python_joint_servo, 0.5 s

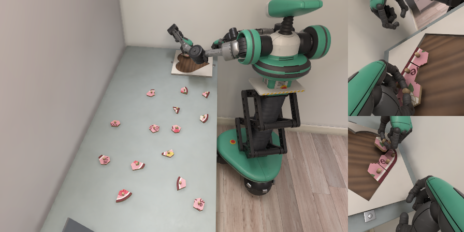R joints 85 -11 -89 85 43 -77 69, 401 262 887, 0 1 -100, 86 51 0, 10, tips 17 29 106, 18 65 108, 7 43 74, -10 40 66, -22 39 59. L joints 50 55 -20 57 92 -106 -100, 480 462 855, 0 -2 -100, 2 100 -2, 1, tips 18 -34 106, 19 -57 108, 7 -44 66, -10 -41 59, -22 -41 53. Torso joints 224. Base. Camera -1242 809 1942, 70 -10 -70, -14 -99 0
right.servo_j([1.489, -0.196, -1.559, 1.489, 0.743, -1.341, 1.204])
right.gripper.move(0.010)
right.move_thumb(0.017, 0.029, 0.106)
right.move_index(0.018, 0.065, 0.108)
right.move_middle(0.007, 0.043, 0.074)
right.move_ring(-0.010, 0.040, 0.066)
right.move_little(-0.022, 0.039, 0.059)
left.servo_j([0.875, 0.959, -0.345, 0.994, 1.600, -1.858, -1.743])
left.gripper.move(0.001)
left.move_thumb(0.018, -0.034, 0.106)
left.move_index(0.019, -0.057, 0.108)
left.move_middle(0.007, -0.044, 0.066)
left.move_ring(-0.010, -0.041, 0.059)
left.move_little(-0.022, -0.041, 0.053)
torso.move(0.224)
base.move(0.000, 0.000, 0.000)

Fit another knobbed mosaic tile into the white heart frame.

right.gripper.move(0.011)
right.move_middle(0.007, 0.044, 0.073)
right.move_ring(-0.010, 0.041, 0.065)
right.move_little(-0.022, 0.040, 0.059)
left.servo_j([0.866, 0.946, -0.343, 0.958, 1.598, -1.839, -1.775])
left.gripper.move(0.000)
left.move_thumb(0.018, -0.037, 0.104)
left.move_index(0.019, -0.054, 0.107)
left.move_middle(0.007, -0.045, 0.067)
left.move_ring(-0.010, -0.042, 0.059)
left.move_little(-0.021, -0.040, 0.054)
